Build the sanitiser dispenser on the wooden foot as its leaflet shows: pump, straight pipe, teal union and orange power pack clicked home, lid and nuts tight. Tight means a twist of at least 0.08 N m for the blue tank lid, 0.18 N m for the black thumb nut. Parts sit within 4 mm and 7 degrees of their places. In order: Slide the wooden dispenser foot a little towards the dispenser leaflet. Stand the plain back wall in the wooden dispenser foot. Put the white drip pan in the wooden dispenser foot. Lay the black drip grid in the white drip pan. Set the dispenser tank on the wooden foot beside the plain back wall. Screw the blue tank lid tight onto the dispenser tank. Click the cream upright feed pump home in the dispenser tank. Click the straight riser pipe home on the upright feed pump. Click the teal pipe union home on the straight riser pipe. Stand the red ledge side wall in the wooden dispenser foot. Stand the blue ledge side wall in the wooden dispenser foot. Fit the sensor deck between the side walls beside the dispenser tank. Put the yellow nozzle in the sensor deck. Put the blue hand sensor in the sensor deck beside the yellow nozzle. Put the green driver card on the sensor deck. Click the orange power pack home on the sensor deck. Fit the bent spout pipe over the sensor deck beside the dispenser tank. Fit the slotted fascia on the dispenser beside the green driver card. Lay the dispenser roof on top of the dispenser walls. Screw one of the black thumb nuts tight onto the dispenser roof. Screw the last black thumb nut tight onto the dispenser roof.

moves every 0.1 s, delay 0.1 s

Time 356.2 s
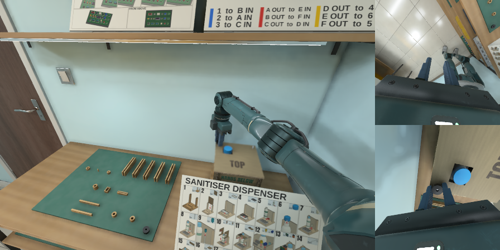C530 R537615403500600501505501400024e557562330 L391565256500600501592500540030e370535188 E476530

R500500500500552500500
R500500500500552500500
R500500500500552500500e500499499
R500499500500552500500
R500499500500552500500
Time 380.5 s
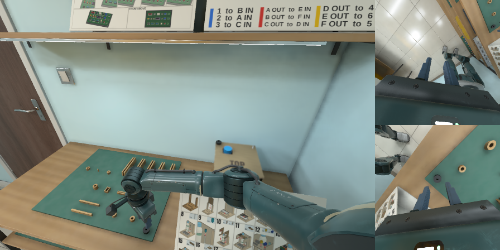C530 R461658335500600500429500570039e533589317 L391565256500600501592500540030e370535188 E476530

R500515500
R500508500
R500505500
hold
hold
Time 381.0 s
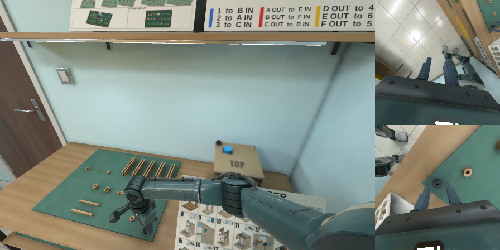C530 R461661335500600501429500570039e532590316 L391565256500600501592500540030e370535188 E476530

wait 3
R500506500500500500496
R499512500500499500500
R499514499
R500512499
R500508500
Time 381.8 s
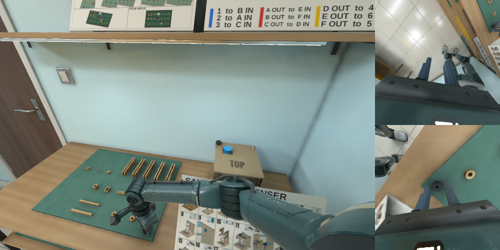C530 R461666335500600501428500569035e530592314 L391565256500600501592500540030e370535188 E476530

hold
hold
R500500500500500500465
hold
hold
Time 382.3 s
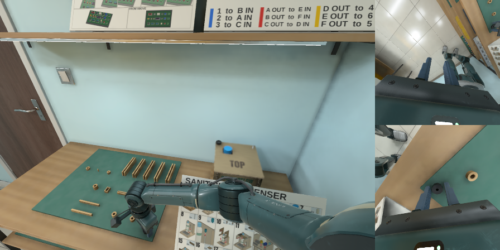C530 R461667335500600501428500569025e530592314 L391565256500600501592500540030e370535188 E476530

hold
hold
hold
R500487500
R500473500e507489511
R500461500
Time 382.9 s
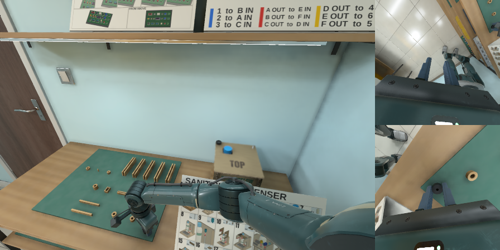C530 R461663335500600501428499569024e532590316 L391565256500600501592500540030e370535188 E476530

R501454500
R501450500
R502448500500499499500
R502448499500498499500e504479512
R503448500500498500500e504478512
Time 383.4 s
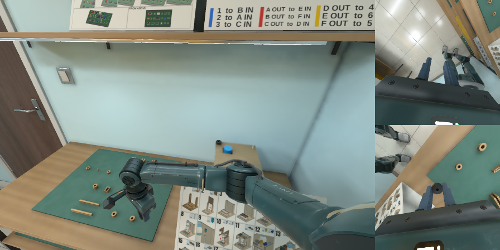C530 R461637335500600501427499569024e535581322 L391565256500600501592500540030e370535188 E476530

R504447500500498500500e504478511
R507448500499497500500e504478510
R510449500499495499500e506476510
R514452499500492499500e511468512
R523463500500488500500e522464513
